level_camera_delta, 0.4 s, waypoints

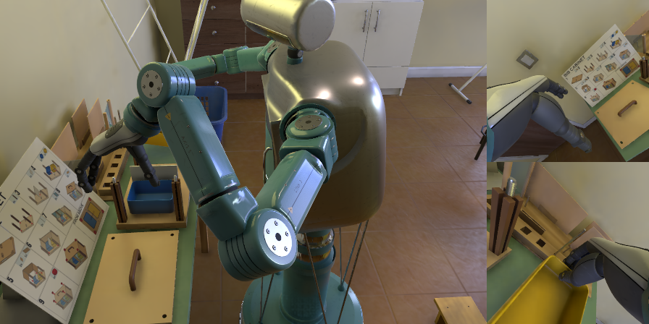R -381 757 1306, 0 100 0, -100 0 0, 0, tips 15 41 124, 24 55 125, 6 54 125. L -224 457 597, 0 100 0, 100 0 3, 96, tips 15 12 123, 21 -106 124, 4 -106 125. Base. Camera 1597, 0 57 82, 100 1 0

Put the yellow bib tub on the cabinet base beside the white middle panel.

R501412493500500499500t502519493i498492497m500492496 L500500500 B500500500
